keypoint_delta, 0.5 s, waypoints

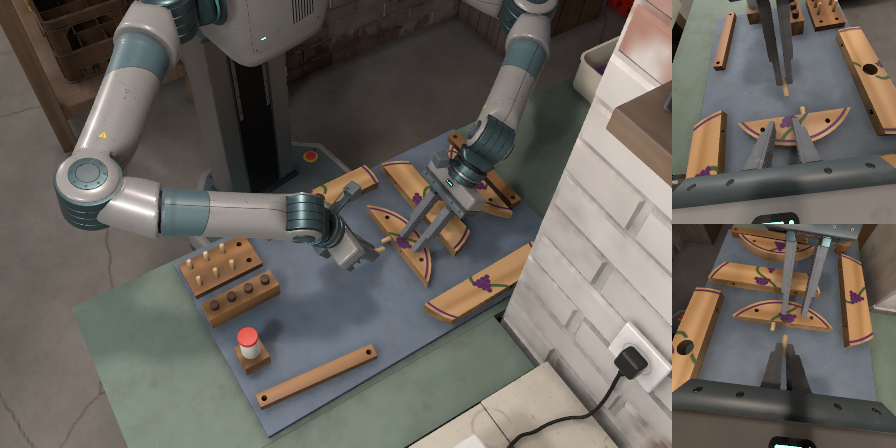R 60 1122 731, 46 84 28, 51 1 -86, 8. L 149 1136 770, -51 81 -30, -51 0 86, 31. Base. Camera 1966, 0 81 58, 100 1 0

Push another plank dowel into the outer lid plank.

R514550492538469512530468526 L493524500500502509504503501 B500500500
